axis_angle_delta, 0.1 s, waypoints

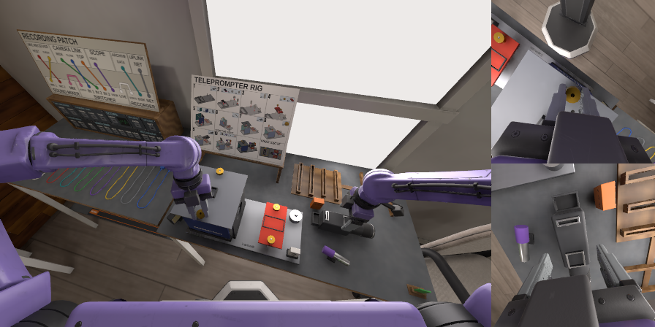R 375 -356 914, 0 1 -100, 97 -25 -1, 76. L 343 135 1023, -27 -6 -96, -21 98 0, 25. Base. Head 0 52. Camera 126 0 1530, 62 0 -78, 0 -100 0

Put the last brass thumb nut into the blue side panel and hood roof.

right position: 0.0 0.0 0.0; rotation: 0.70 -0.40 0.59 0.1
left position: 0.0 0.0 0.0; rotation: -0.03 -0.51 -0.86 0.4; gripper: 4.1
base: 0.0 0.0 0.1
head: 0.5 -0.1
